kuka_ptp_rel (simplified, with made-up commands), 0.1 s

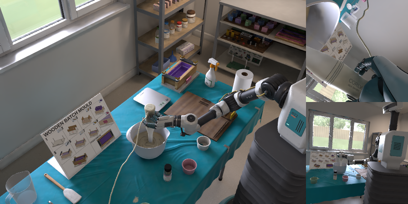R joints -8 40 92 -58 -41 10, 461 -564 273, 25 -97 1, 97 25 -1, 67, tips 15 6 125, 24 87 125, 7 87 125, -10 40 66, -22 40 59. Torso joints 407. Base. Camera 1081 430 1434, -40 -62 -67, -84 54 0

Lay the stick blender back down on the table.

PTP_REL {A1 -1.30, A2 1.20, A3 -1.51, A4 -3.55, A5 2.29, A6 5.16}
GRIP(65.9)
